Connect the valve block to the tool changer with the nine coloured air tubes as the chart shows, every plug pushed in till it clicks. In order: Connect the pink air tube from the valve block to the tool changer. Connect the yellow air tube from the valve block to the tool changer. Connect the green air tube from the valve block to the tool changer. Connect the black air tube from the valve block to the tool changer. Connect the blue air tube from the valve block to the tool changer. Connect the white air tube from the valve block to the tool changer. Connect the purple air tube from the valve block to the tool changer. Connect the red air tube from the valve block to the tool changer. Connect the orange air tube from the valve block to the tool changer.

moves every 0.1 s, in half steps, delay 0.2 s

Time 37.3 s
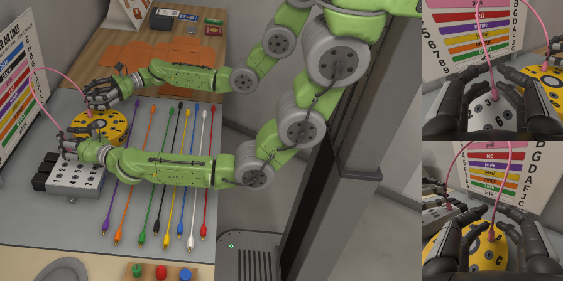C540 R414683510416516449447492584015t518485647i518515646m482516646r482484646e541659522 L410684461418515555557512581015t518516646i518485646m482484647r482516646e538660418

R527490514 L529490482i500501500
R552484529 L550484469
R564480536506494498500 L564480462494506498500
R562480534512486495500 L564478460488512495500
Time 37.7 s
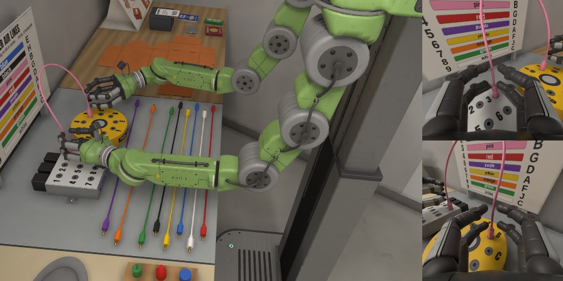C540 R419682513416516449447492585014t518485646i518515646m482515647r482485646e545660522 L415683457418516555557512582014t518515647i518485646m482485647r482515646e544662417

R554484529517480491500 L554482462483520491500
R547492521521476487500 L546490467479524487500
R543496515523474486500 L542498469475526488500
R545498513525474486500 L544500469475526488500
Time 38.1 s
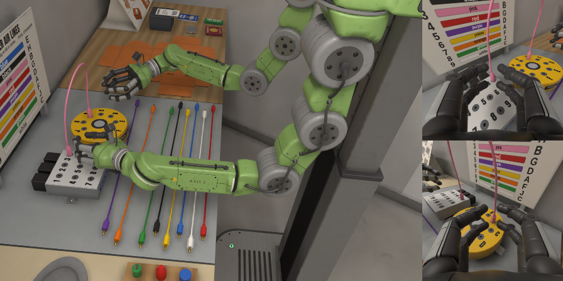C540 R432679519424528441436487576014t518485646i518515646m482515647r482485646e549660523 L428679450426527562567518572014t518515647i518485646m482485646r482515646e551662415

R551502509525474486500 L546500469473528490500
R552502505525474486500 L548502469473526490500
R552504501527474488500e492500507 L550506469473526488500
R552508501527476488500e494502502 L550508469471526488500
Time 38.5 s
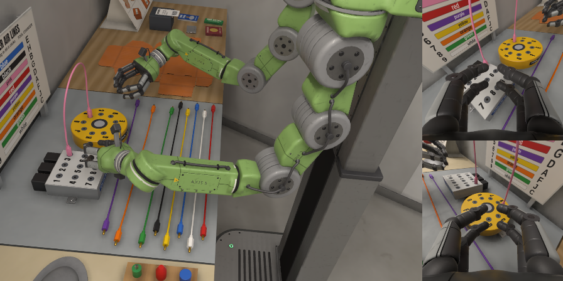C540 R442680521438545435423481560014t518485646i518515646m482515647r482485646e549659525 L437680443441545567580524555014t518515647i518485646m482485646r482515646e550661414

R552510499527476486500e500498500 L548508469471524490500
R552510497529476486500e502496498 L548508469471524490500
R554510497529478488500e504500494 L550510469469522488500
R556512496529480488500 L554512468469522488500
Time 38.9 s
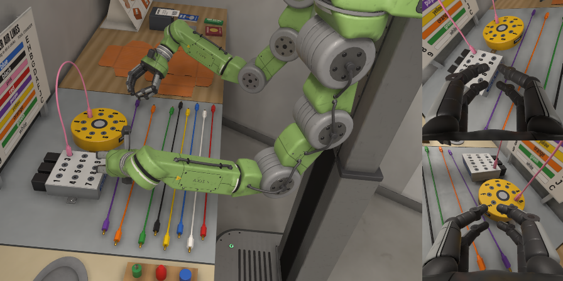C540 R453683521454563438412477542014t518485646i518515646m482515647r482485646e549659525 L448683437456562565590527535014t518515647i518485646m482485646r482515646e549660413

R558512496531482486500 L556512468469520488500
R560512494531482486500 L556512468467518488500
R560512494533484486500 L556510468465516488500
R562514494533484486500 L558512468465516488500
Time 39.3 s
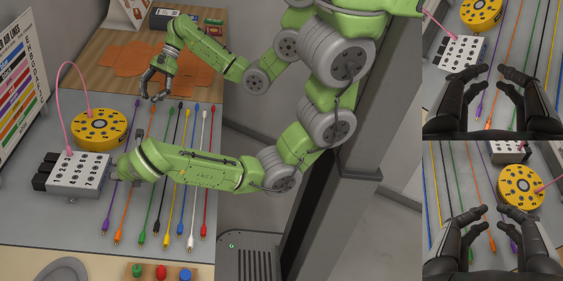C540 R466686520467579448406478526014t518485646i518515646m482515647r482485646e553660522 L460686430470579554595525517014t518515647i518485646m482485646r482515646e551659413

R564514494533486484500 L560512466467514488500
R564514494533490484500 L560514466467512486500
R564516494533492484500 L560514466465510484500
R564518494533492484500 L562518466465510484500e524500506
